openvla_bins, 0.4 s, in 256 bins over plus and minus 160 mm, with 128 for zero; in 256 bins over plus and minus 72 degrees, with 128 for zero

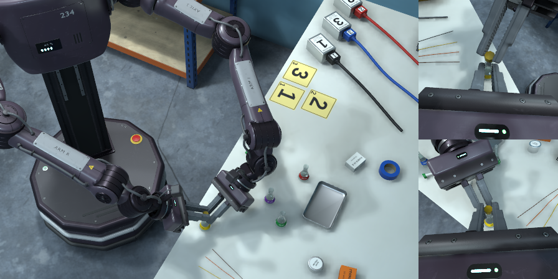R -15 192 1620, 79 20 58, 20 81 -56, 14. L -1 206 1654, -65 73 21, -60 -66 45, 12. Camera 1527, -1 -56 -83

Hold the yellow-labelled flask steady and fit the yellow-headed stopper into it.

128 129 130 128 128 128 67 128 128 128 128 128 128 0
